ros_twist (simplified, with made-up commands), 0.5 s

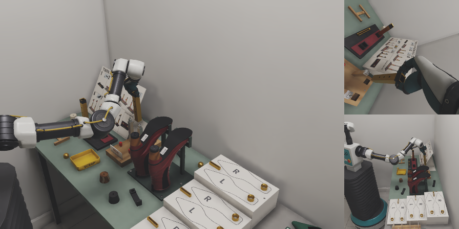R 482 -679 297, 20 -34 -92, 87 50 1, 20, tips 15 28 124, 24 63 126, 7 63 125, -10 42 56, -22 42 51. Base. Camera -993 -519 1076, 83 -20 -52, -23 -97 0

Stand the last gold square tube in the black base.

twist: {linear: {x: 0.083, y: 0.218, z: -0.022}, angular: {x: 0.04, y: 0.01, z: 0.00}}
gripper: {position: 0.006}
thumb: {thumb_x: 0.000, thumb_y: 0.000, thumb_z: 0.000}
index: {index_x: 0.000, index_y: 0.000, index_z: 0.000}
middle: {middle_x: 0.000, middle_y: 0.000, middle_z: 0.000}
ring: {ring_x: 0.000, ring_y: 0.000, ring_z: 0.000}
little: {little_x: 0.000, little_y: 0.000, little_z: 0.000}
cmd_vel: {linear: {x: 0.000, y: 0.000}, angular: {z: 0.000}}
